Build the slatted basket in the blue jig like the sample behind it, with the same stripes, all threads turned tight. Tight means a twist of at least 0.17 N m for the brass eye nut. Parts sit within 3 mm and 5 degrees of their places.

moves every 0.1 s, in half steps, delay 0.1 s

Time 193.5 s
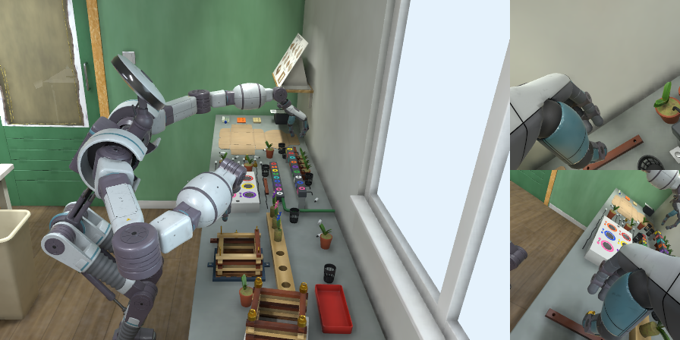C525 R477711604499600500497500600034t521531653i534585654m509585654e428667481 L567710830500600500400500501027t521466653i534419655m509419655e433660802

Re500474500
Re498474499
Re498476499
Re498474499
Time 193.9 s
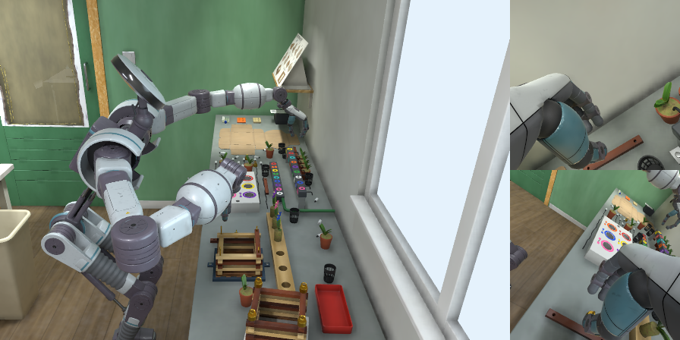C525 R477711604499600500497500600034t521531653i534585654m509585654e428661480 L567710830500600500400500501027t521466653i534419655m509419655e433660802

Re498474499
Re498474499
Re498476499
Re500476500
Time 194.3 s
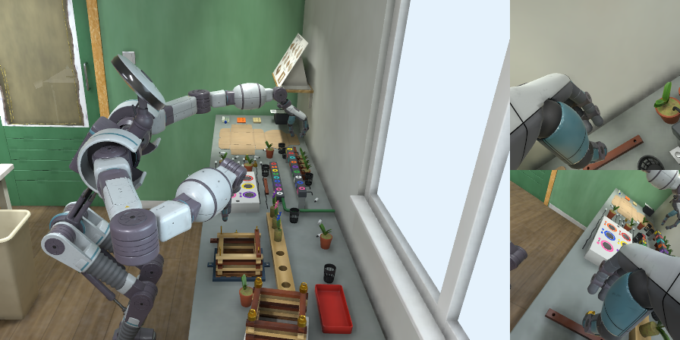C525 R477711604499600500497500600034t521531653i534585654m509585654e427656480 L567710830500600500400500501027t521466653i534419655m509419655e433660802

Re499474502 Le500498500
Re499474502
Re499474502 Le500496500
Re499474502
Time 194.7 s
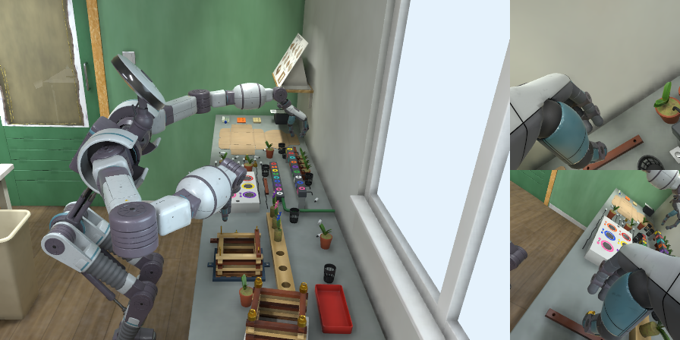C525 R477711604499600500497500600034t521531653i534585654m509585654e427651480 L567710830500600500400500501027t521466653i534419655m509419655e433660802

Re497472500
Re499472502
Re499470502
Re501468506
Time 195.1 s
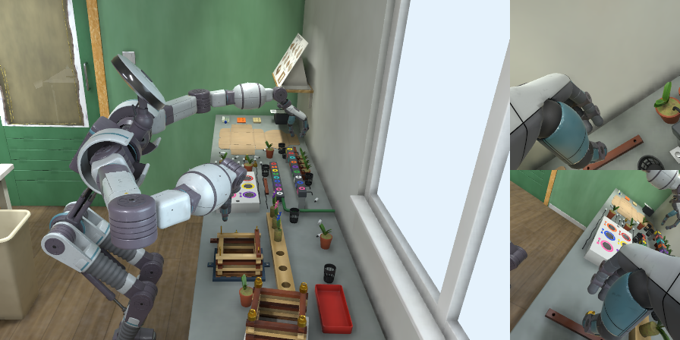C525 R477711604499600500497500600034t521531653i534585654m509585654e427645481 L567710830500600500400500501027t521466653i534419655m509419655e433659802

Re499468504
hold
hold
hold
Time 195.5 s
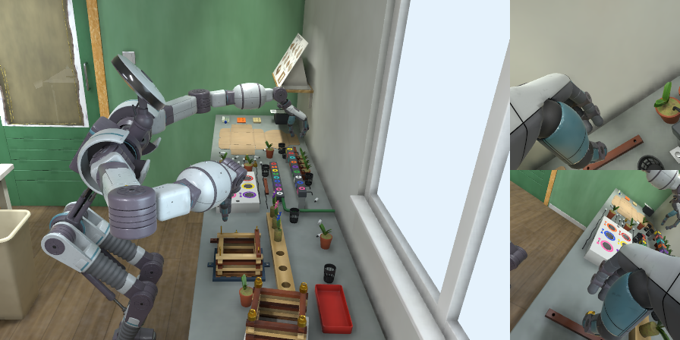C525 R477711604499600500497500600034t521531653i534585654m509585654e427639482 L567710830501600500400500501027t521466653i534419655m509419655e433660802

hold
hold
hold
R500550500498500499500e509502501
R500600500e522516507
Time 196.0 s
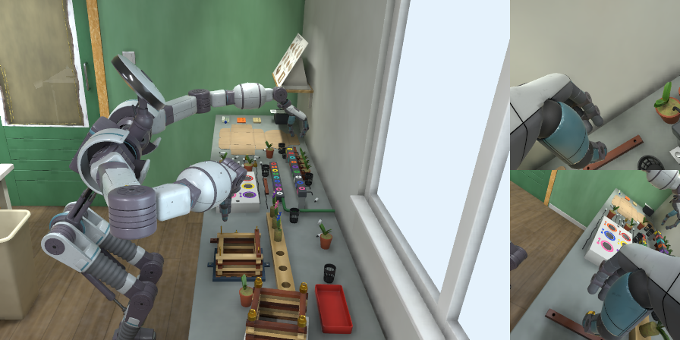C525 R477712604499600500497500600034t521531653i534585654m509585654e427639482 L567710830500600500400500501027t521466653i534419655m509419655e433660802

R500622500e530526510
R500614500e530528510
R500580500501500498500e518526503
R500540500e506524499
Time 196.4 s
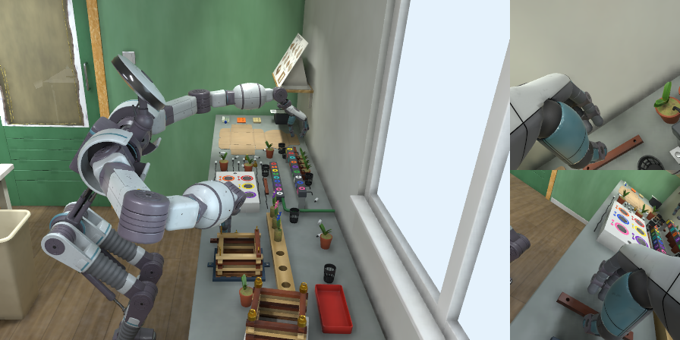C525 R477736604498600499497501600034t521531653i534585654m509585654e433643484 L567711830500600500400500501027t521466653i534419655m509419655e433660802

R499514502
R497504500
R500502500
hold
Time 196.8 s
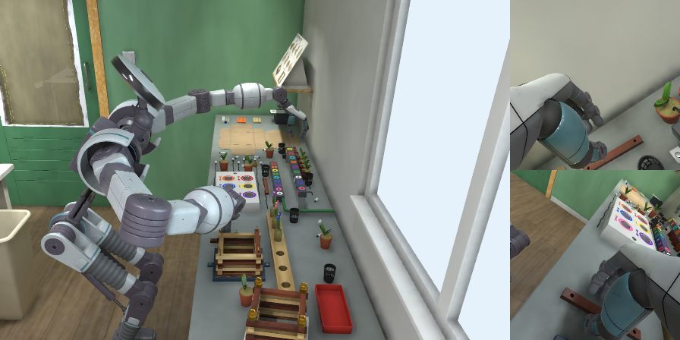C525 R477739604499600500497500600034t521531653i534585654m509585654e434647484 L567710830501600500400501501027t521466653i534419655m509419655e433660802

Rt500501500m500499500
Rt500505500i500497500m500496500
R497502500e497512498
Ri500497500m500496500
R500502500t500504500i500497500m500496500
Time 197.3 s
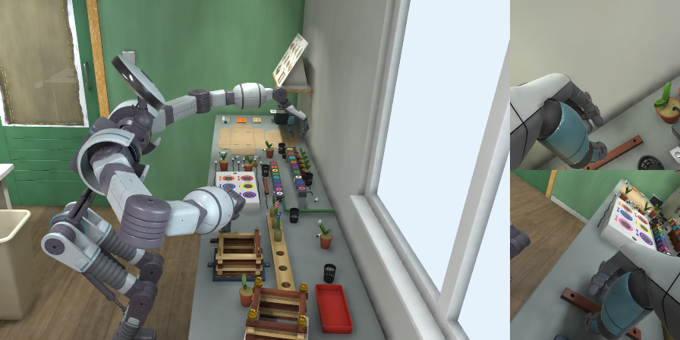C525 R476739604499600500497500600027t521534653i534583654m509582654e433647484 L567710830500600500400500501027t521466653i534419655m509419655e433660802

Rt500504500i500497500m500496500
Rt500504500i500497500m500495500
Rt500505500i500497500m500495500
Rt500505500i500497500m500495500
